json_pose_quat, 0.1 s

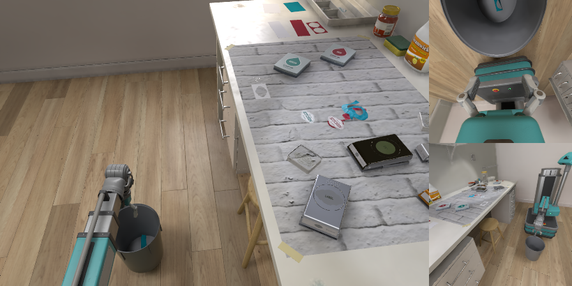R 576 -72 403, -31 6 -95, -18 -98 0, 70. Camera -92 -349 1447, 69 -8 -72, -13 -99 -2
{"arm": {"position": [0.576, -0.072, 0.403], "rotation": [0.015, -0.983, 0.090, 0.158], "gripper": 0.070}}

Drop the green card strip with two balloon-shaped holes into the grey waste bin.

{"done": true}
